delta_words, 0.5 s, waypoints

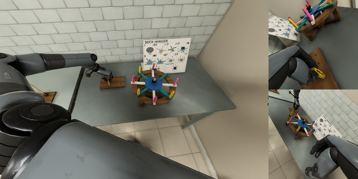R 521 293 130, 0 100 1, -53 0 85, 38, tips 17 20 124, 26 74 124, 6 74 124, -13 40 67. L -216 575 504, -2 100 0, -97 -2 -22, 2, tips 15 -36 123, 24 -57 126, 6 -51 123, -13 -40 63. Base. Camera 1445, 0 81 58, 100 0 0

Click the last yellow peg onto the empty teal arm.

R right 0 open 1t500499500i500500500m500500500r500500500 L up 21 close 2t505474490i499518493m500508496r500499495 B500500500
